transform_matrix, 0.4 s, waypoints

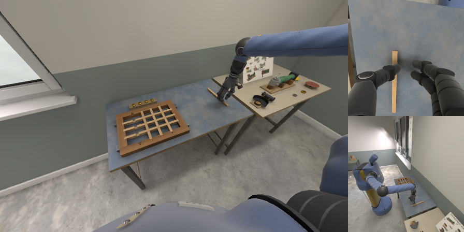R 801 -454 79, -1 3 -100, -35 93 3, 24, tips 0 -24 176, 15 22 178, -15 22 178. Base. Head -5 47. Camera 135 -14 644, 67 -5 -74, -8 -100 0
matrix: -0.935 -0.354 -0.009 0.801 -0.354 0.935 0.034 -0.454 -0.004 0.035 -0.999 0.079; gripper: 0.024; thumb: 0.000 -0.024 0.176; index: 0.015 0.022 0.178; middle: -0.015 0.022 0.178
base: 0.000 0.000 0.000
head: -0.085 0.824

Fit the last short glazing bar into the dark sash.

matrix: -0.935 -0.353 -0.002 0.817 -0.353 0.935 0.026 -0.486 -0.007 0.025 -1.000 0.056; thumb: 0.000 -0.024 0.177; middle: -0.015 0.023 0.178
